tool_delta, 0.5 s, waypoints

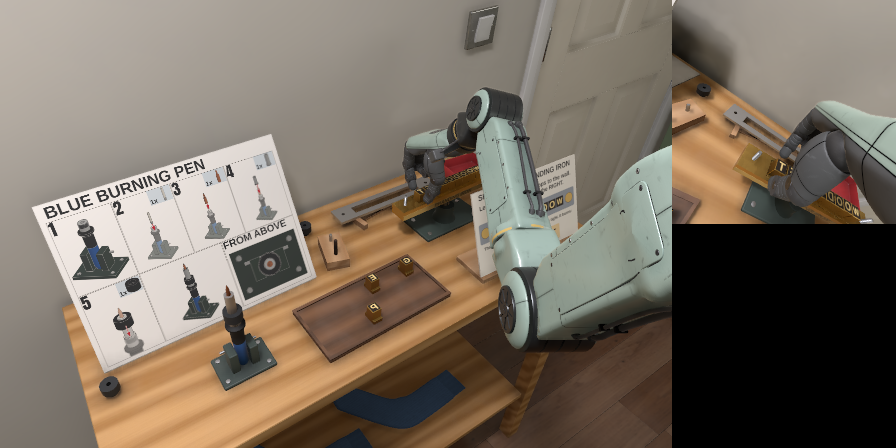R 162 598 838, -3 100 4, -49 -5 87, 17, tips 19 31 149, 20 82 150, 8 53 86, -13 49 77. Base. Camera 1532, -1 63 77, 100 2 0

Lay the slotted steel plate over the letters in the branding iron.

R500502475505499500498t500500500i500500500m499500504r500499501 B500500500
